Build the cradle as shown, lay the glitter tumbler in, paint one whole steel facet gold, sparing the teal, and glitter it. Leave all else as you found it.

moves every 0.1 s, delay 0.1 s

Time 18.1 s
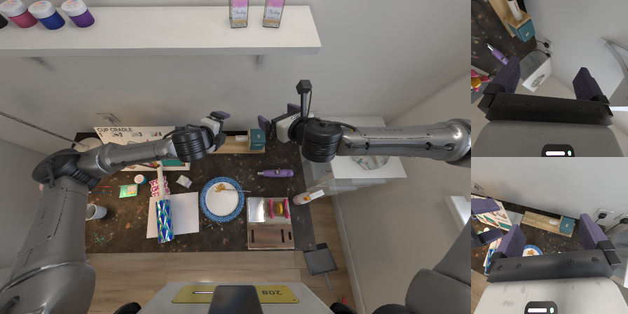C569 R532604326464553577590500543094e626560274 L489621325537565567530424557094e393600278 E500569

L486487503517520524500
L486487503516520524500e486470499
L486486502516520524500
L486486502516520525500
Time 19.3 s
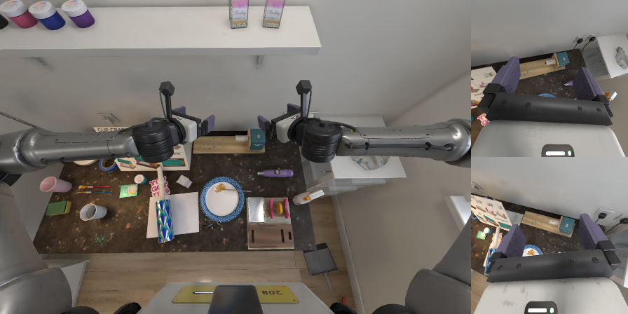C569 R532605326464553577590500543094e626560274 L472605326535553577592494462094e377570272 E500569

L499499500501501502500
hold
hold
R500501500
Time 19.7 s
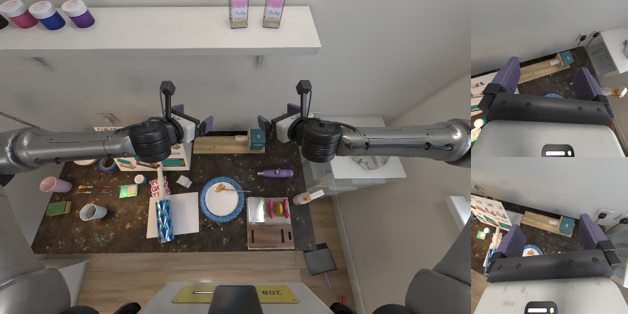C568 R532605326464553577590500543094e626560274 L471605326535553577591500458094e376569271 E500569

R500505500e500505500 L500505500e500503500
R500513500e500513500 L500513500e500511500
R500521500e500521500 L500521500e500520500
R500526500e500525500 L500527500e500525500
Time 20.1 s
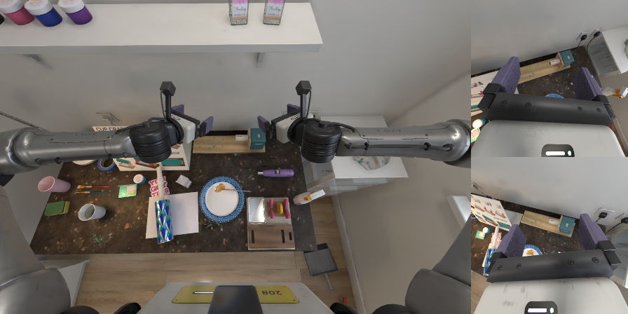C569 R532605324464553577590500543094e627561272 L471606324535553577591500458094e376569270 E500569

R500527500e500526500 L500528500e500526500
R500526500e500525500 L500526500e500525500
R500524500e500524500 L500523500e500524500
R500518500e500520499 L500518500e499520499
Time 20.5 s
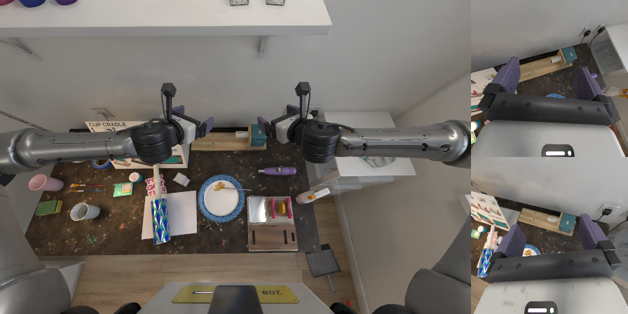C569 R531604321464553577591500542094e624558268 L470604321536553577591500458094e374566268 E500569

R500510500e501513499 L500510500e499512500
Re499504500
hold
L500501500
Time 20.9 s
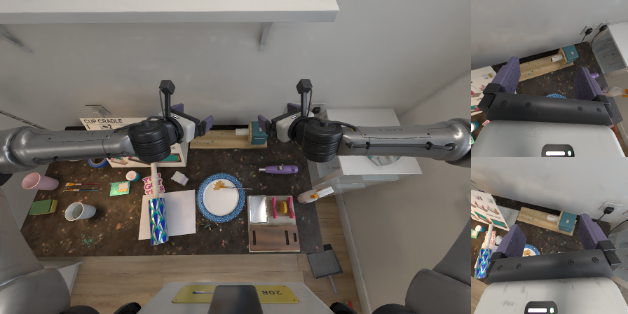C569 R528606325464553577590500543094e623562272 L467606325535553577591500458094e372570270 E500569

hold
R500501499500500500460 L500501499500500500460
R502505498500500500460 L503504497500502500460
R504511496500501500460 L506510494500504500460
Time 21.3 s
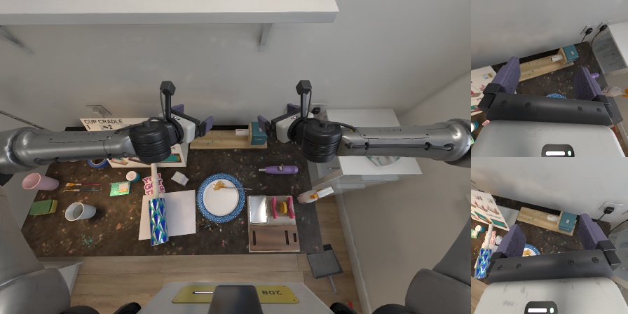C568 R526607322464553577591500542094e620562269 L465607322536553576590500457092e370570269 E500569

R509524491499503500500 L513522488500509501460
R514537487499504500460 L520534481499513501460
R517546483499505500460 L525541476499516501460
R518549482499505500460 L527544474499518501460
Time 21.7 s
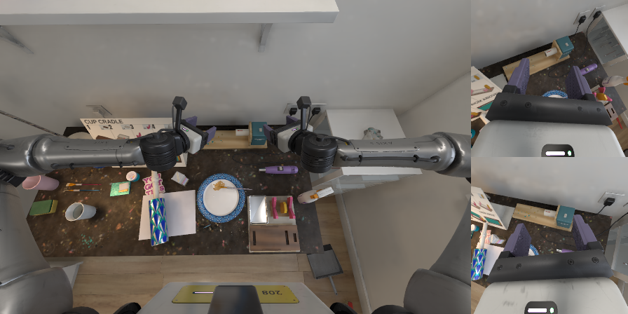C568 R530618318467554578592500539070e622568268 L472617317546554571584501445060e371575270 E500569

R519549481499505499464 L527545474499519501460
R519549480499505499500 L526546473499518501500
R517545475499505500500 L526545472499518501500
R516542469499504500500e507526484 L526545473499518502500
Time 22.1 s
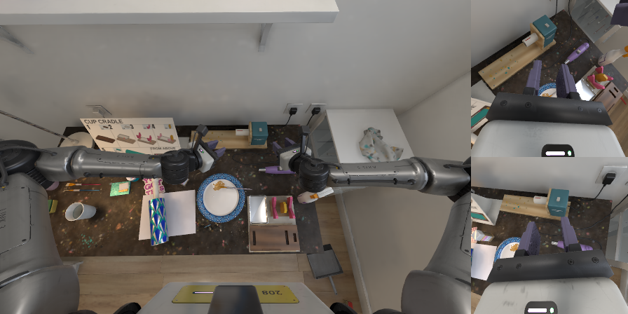C568 R538638310474555579595500532034e625582263 L483635306561556556567501426024e375586273 E500569

R514538464499504500500e507524484 L526545473499518502500
R514536460499504500500e506525482 L527545473499518501500
R513534458499503500500e505524481 L526545473499518501500
R513534458500503499500 L525545472499519502500
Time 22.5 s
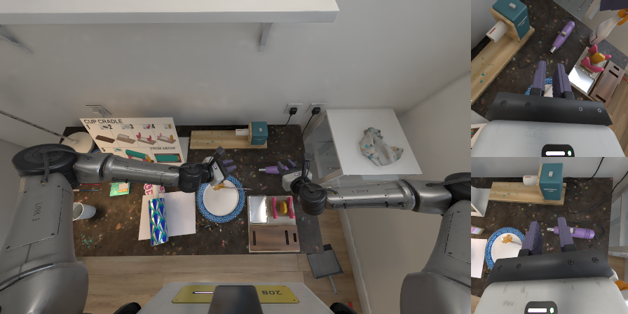C569 R547655295478556580596501527030e632595257 L497656295573558536543502410016e388599277 E500569

R513534458500503499500 L525545473498519502500
R513534458499504500500 L525545473498518502500
R513533459499504500500 L525545473499517501500
R513532460499503500500e502524473 L524544474499517501500
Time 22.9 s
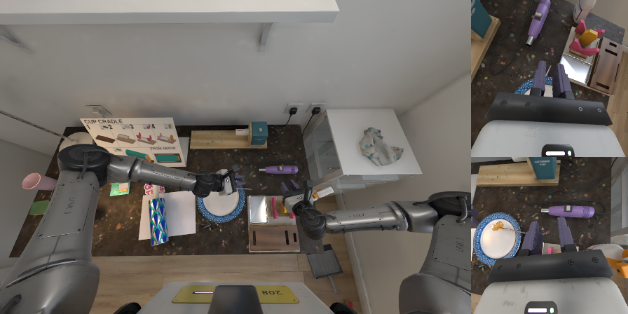C569 R553669278482557580598500522030e633605248 L508675284578560515518501402016e401607281 E500569

R510526468499502500500 L522542478499515501500
R507518478499502500500 L520539484500511501500
R504509490 L518534491500506501500
R501504496 L515531497
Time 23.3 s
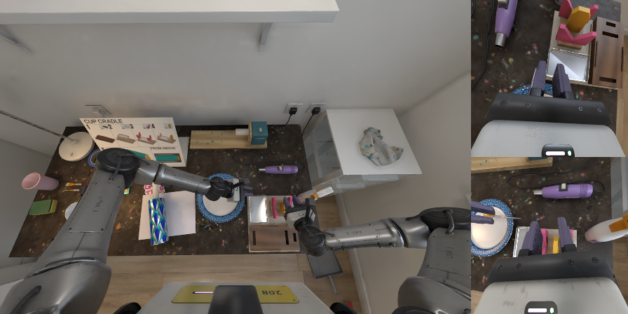C569 R556677268484557580598500519030e634611242 L517692277579561502502500400016e413617282 E500569

L511523500
L507515501
L503507500
L501504500
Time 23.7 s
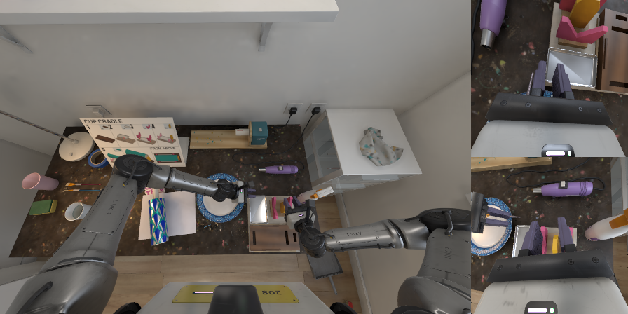C569 R556677268484558580598500519030e634611241 L520699277579561501501500400016e418622279 E500569

hold
hold
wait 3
L503502500
L506505500
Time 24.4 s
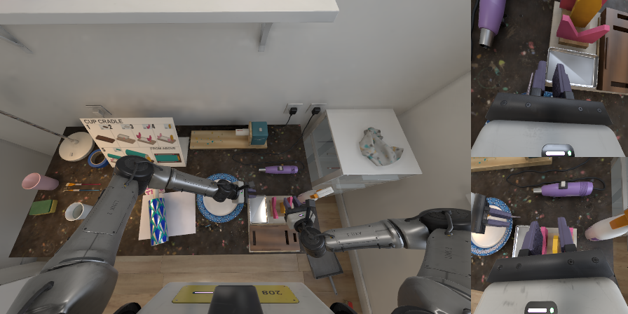C569 R556677268484558580598500519030e634611241 L520699277579561501502500400016e418622279 E500569

L511509500
L514512500
L517514499
L517515499500501500500
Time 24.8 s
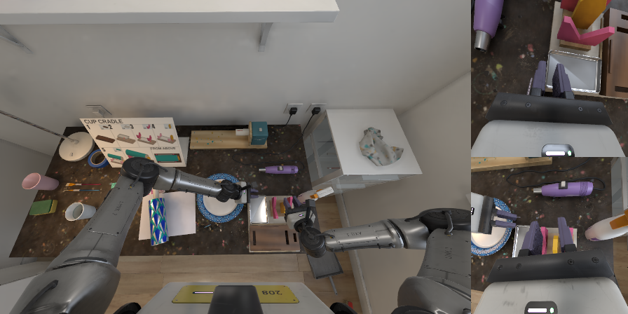C569 R556677268484558580598500519030e634611241 L524703277579561501502500400016e422625278 E500569

L514515500
L510514500
L505512500
L502510500
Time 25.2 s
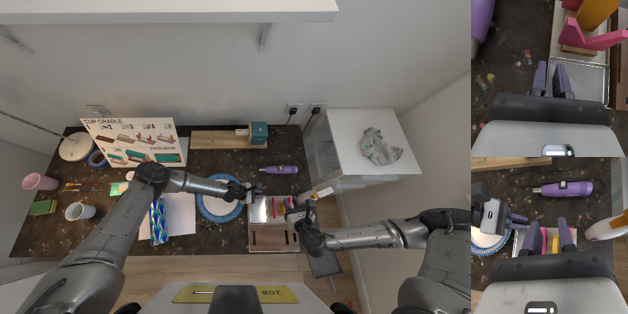C569 R556677268484558580598500519030e634611241 L530709277579561501501500400016e429629276 E500569

L500507501
L500504500
hold
hold
